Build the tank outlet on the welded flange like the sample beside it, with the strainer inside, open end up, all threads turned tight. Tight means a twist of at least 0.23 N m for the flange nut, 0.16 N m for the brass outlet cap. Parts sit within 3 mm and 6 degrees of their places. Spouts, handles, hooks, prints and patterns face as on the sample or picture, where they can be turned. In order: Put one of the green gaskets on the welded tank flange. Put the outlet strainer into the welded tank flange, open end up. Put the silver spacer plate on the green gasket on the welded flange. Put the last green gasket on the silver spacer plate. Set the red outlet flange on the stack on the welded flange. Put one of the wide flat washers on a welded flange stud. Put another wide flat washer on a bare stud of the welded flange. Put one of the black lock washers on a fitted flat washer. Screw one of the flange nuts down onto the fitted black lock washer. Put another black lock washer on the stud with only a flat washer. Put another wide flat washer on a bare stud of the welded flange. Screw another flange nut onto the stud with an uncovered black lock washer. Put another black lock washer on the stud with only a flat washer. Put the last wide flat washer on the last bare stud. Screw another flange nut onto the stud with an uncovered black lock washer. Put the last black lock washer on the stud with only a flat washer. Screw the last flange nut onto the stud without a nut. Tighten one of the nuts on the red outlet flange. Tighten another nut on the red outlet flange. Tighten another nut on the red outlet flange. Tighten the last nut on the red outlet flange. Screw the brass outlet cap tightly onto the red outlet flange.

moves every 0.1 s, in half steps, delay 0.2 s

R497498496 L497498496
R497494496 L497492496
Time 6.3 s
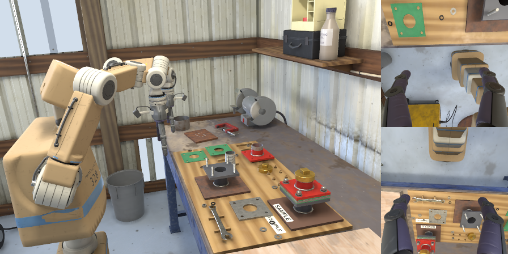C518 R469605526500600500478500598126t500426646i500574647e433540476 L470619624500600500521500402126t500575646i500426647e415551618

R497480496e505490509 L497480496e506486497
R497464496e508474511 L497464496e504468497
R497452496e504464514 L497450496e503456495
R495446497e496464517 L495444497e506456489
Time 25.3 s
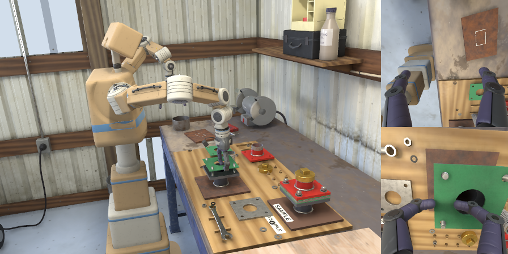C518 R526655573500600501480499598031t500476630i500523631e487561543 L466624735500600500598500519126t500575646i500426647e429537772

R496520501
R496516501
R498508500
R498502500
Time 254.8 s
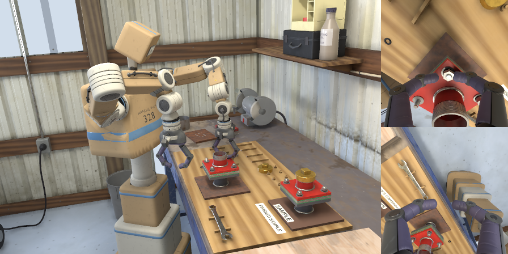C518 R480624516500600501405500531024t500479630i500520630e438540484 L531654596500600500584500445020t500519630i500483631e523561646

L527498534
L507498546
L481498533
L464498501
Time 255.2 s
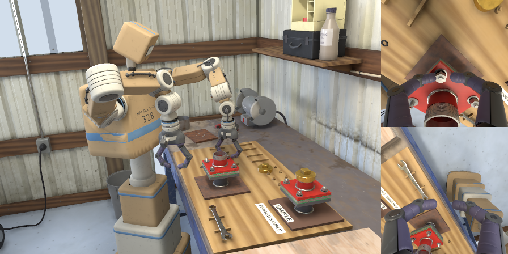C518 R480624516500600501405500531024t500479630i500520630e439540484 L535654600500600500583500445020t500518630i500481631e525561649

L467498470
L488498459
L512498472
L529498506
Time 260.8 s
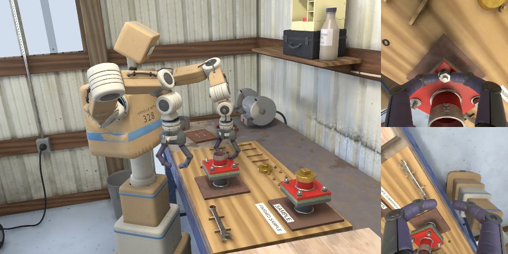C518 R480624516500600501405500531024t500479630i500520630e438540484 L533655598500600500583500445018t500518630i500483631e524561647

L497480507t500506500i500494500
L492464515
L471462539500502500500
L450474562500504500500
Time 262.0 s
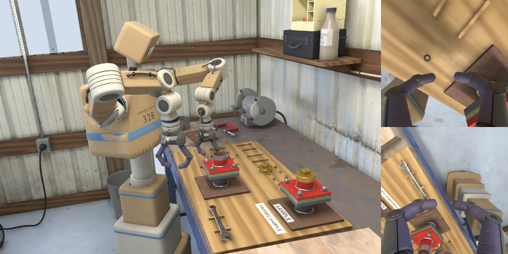C518 R480624516500600501405500531024t500479630i500520630e438540484 L509666628500600500579500439031t500524630i500477631e531567667

L479534525
L492526511
L497514505
hold
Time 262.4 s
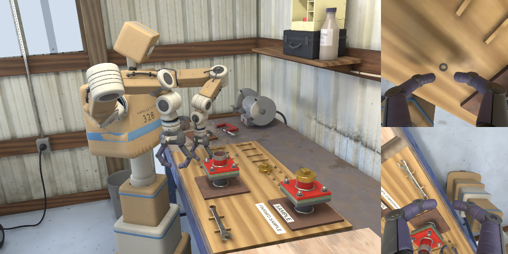C518 R480624516500600501405500531024t500479630i500520630e438540484 L504674634500600500579500438031t500524630i500477631e532575668

hold
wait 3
L500498500
hold
hold
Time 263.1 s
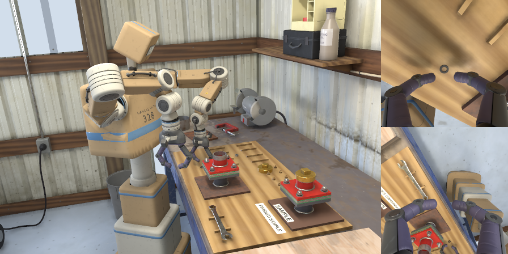C518 R480624516500600501405500531024t500479630i500520630e438540484 L504675633500600500579500438031t500524630i500477631e532575668

hold
L496512503500502500500
L494526503
L496528503
L497524505
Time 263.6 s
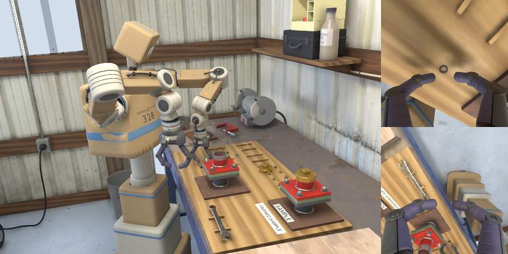C518 R480624516500600501405500531024t500479630i500520630e438540484 L504677633500600500578500438031t500524630i500477631e531578668

L499512504
hold
hold
hold
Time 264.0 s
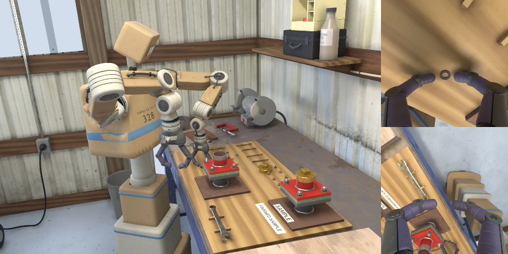C518 R480624516500600501405500531024t500479630i500520630e438540484 L504681634500600500578500437030t500524630i500477631e531581668

Lt500493500i500505500
hold
Li500505500
L498500502i500505500
Lt500499500i500505500
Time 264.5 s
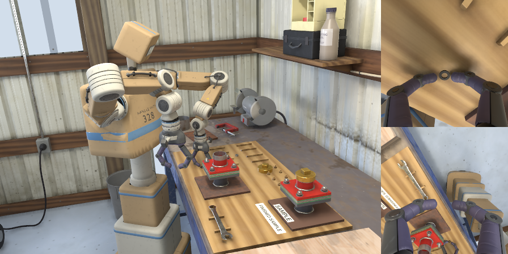C518 R480624516500600501405500531024t500479630i500520630e438540484 L504681634500600500578500438020t500518630i500481631e531581668

Lt500503500i500505500
Li500505500
Li500505500
Li500505500
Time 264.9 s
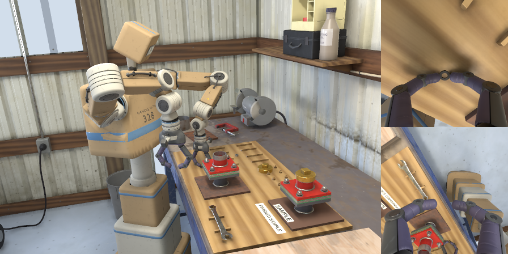C518 R480624516500600501405500531024t500479630i500520630e438540484 L504682634500600500578500438016t500519630i500486630e531581668

Li500505500
Li500505500
L498500502t500497500i500501500
Lt500495499i500503498
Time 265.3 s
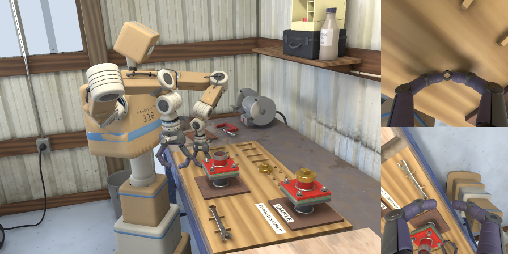C518 R480624516500600501405500531024t500479630i500520630e438540484 L504682634500600500578500438013t500520630i500491631e531581668

Lt500494498i500503497
Li500504497
hold
Lt500496499
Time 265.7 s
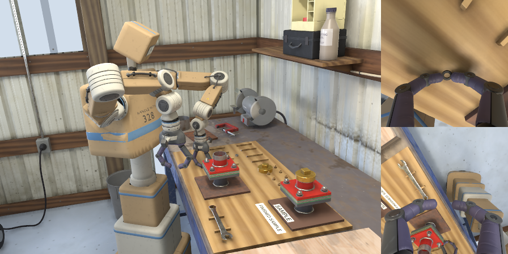C518 R480624516500600501405500531024t500479630i500520630e438540484 L504682634500600500578500438012t500519630i500490630e531581668

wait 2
L498496502
hold
L498492502
L496484503t500495497i500508496
L498470502
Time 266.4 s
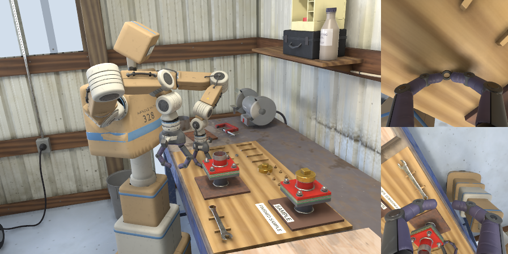C518 R480624516500600501405500531024t500479630i500520630e438540484 L504681634500600500578500438012t500518630i500490630e531581668

L498456502t500493497i500509496
L498432500
L496412503
L498402502
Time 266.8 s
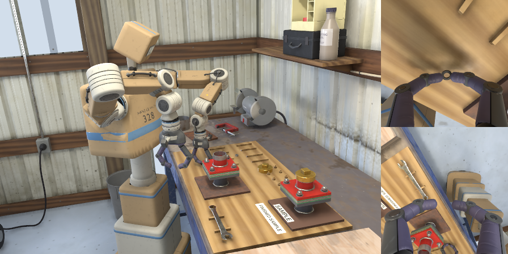C518 R480624516500600501405500531024t500479630i500520630e438540484 L504674634500600500578500438012t500518630i500490631e532573669

L498400502
L498414502e482424517
L498430502
L498450500
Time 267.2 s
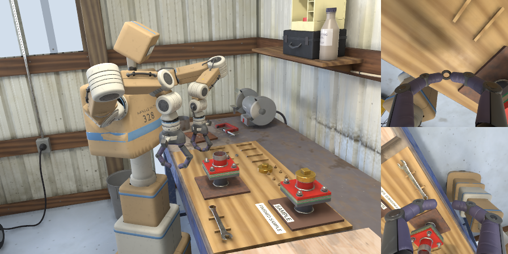C518 R480624516500600501405500531024t500479630i500520630e438540484 L504654634501600500578499438012t500518631i500489631e529556673

L498468500
L498482502
hold
Lt500494497i500510494
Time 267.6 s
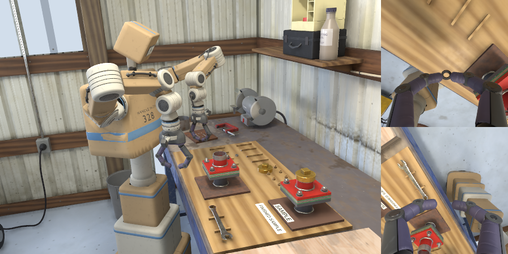C518 R480624516500600501405500531024t500479630i500520630e438540484 L504644634500600500578500438012t500518631i500489631e527550675

hold
hold
hold
B500500496
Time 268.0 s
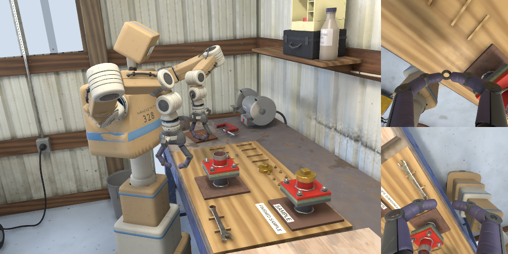C518 R480624516500600501405500531024t500479630i500520630e438540484 L504644634500600500578500438012t500518631i500489631e527550675

B500500484
B501500467
B501500452
B501500440
